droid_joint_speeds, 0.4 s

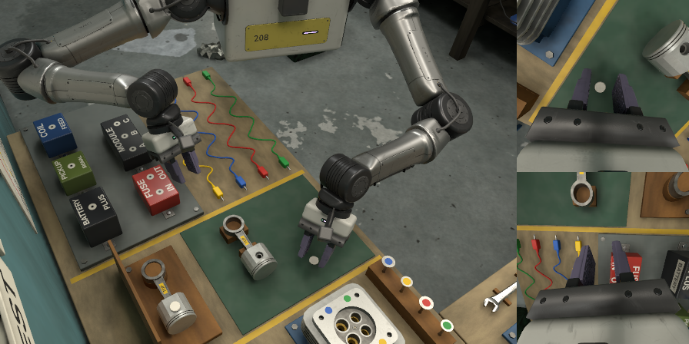R joints 31 75 -32 141 -111 76 29, 386 -297 133, 39 22 -89, 49 -87 0, 29. L joints 63 12 -72 88 -131 71 26, 581 -72 45, 37 -36 -86, -70 -72 0, 34. Torso joints 265. Base. Camera 1018 -331 852, -63 19 -75, 24 97 4

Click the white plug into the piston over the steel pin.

[0.00, -0.01, 0.00, 0.00, 0.00, 0.00, 0.00, 0.70, -0.06, -0.01, -0.03, -0.06, -0.05, -0.08, -0.02, 0.64, 0.000, 0.000, 0.000, 0.000]
